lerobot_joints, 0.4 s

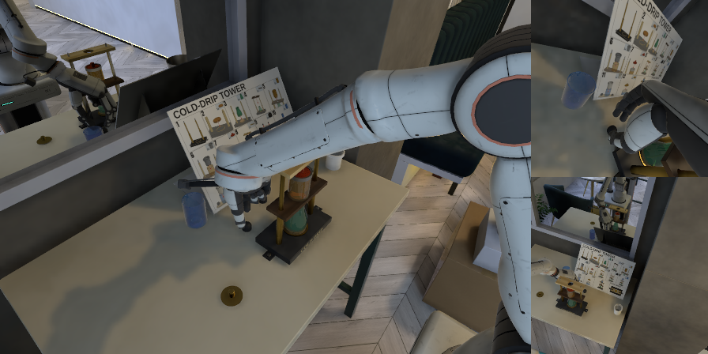R joints -6 22 109 -64 47 81, 658 -41 60, -3 -2 -100, 64 -77 0, 34, tips 21 39 177, 33 94 178, 9 94 178, -14 57 94, -30 55 85. Torso joints 396. Base. Camera 221 393 689, 49 -60 -64, -76 -65 2
{"j1.pos": -6.0, "j2.pos": 21.8, "j3.pos": 108.9, "j4.pos": -64.5, "j5.pos": 47.3, "j6.pos": 81.3, "grip.pos": 25, "thumb_x.pos": 21.3, "thumb_y.pos": 38.7, "thumb_z.pos": 176.8, "index_x.pos": 33.3, "index_y.pos": 94.3, "index_z.pos": 177.8, "middle_x.pos": 8.9, "middle_y.pos": 94.2, "middle_z.pos": 177.7, "ring_x.pos": -14.0, "ring_y.pos": 57.2, "ring_z.pos": 94.0, "little_x.pos": -30.5, "little_y.pos": 55.4, "little_z.pos": 84.5, "t1.pos": 395.7, "forward.pos": 0.0, "left.pos": 0.0, "turn_left.pos": 0.0}

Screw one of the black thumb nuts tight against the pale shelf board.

{"j1.pos": -5.2, "j2.pos": 23.6, "j3.pos": 111.3, "j4.pos": -67.7, "j5.pos": 43.9, "j6.pos": 87.1, "grip.pos": 25, "thumb_x.pos": 21.2, "thumb_y.pos": 38.9, "thumb_z.pos": 177.0, "index_x.pos": 33.3, "index_y.pos": 94.4, "index_z.pos": 177.8, "middle_x.pos": 8.9, "middle_y.pos": 94.0, "middle_z.pos": 177.8, "ring_x.pos": -14.0, "ring_y.pos": 57.3, "ring_z.pos": 94.2, "little_x.pos": -30.0, "little_y.pos": 55.5, "little_z.pos": 85.2, "t1.pos": 395.7, "forward.pos": 0.0, "left.pos": 0.1, "turn_left.pos": 0.0}
